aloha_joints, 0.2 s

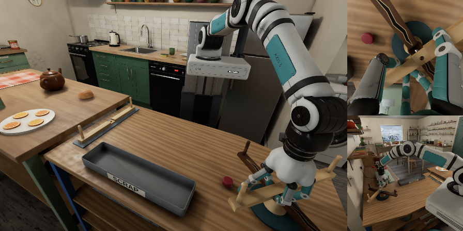R joints -15 64 59 4 57 -11, 725 197 109, -3 5 -100, 91 42 0, 25, tips 0 -22 145, 91 -29 144, 9 17 144, -9 18 144, -90 -29 145. Torso joints 822. Camera 1040 -64 510, -85 -10 -52, -15 99 4
[-0.266, 1.113, 1.037, 0.068, 1.003, -0.199, 0.16, 0.000, -0.022, 0.145, 0.091, -0.029, 0.144, 0.009, 0.017, 0.144, -0.009, 0.018, 0.144, -0.090, -0.029, 0.145, 0.822]

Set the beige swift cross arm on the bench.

[-0.266, 1.108, 1.036, 0.069, 1.010, -0.200, 0.06, 0.000, 0.005, 0.127, 0.089, -0.029, 0.145, 0.006, -0.005, 0.132, -0.006, -0.004, 0.132, -0.089, -0.029, 0.145, 0.822]
